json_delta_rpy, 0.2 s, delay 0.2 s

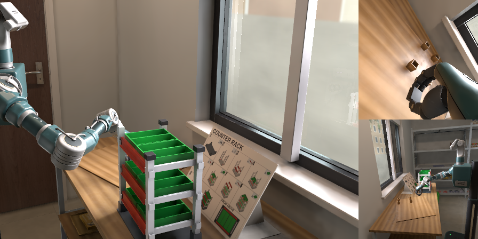R 530 -18 97, 10 -13 -99, 77 64 0, 22, tips 14 27 124, 24 64 126, 6 65 125, -10 43 56, -22 41 51. Base. Camera 393 -1628 776, 21 93 -30, 98 -21 2

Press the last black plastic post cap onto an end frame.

{"arm": {"position": {"x": -5.8, "y": -33.5, "z": 42.0}, "rotation": {"roll": 0.0, "pitch": -0.2, "yaw": 6.9}, "grip": 0.08}}
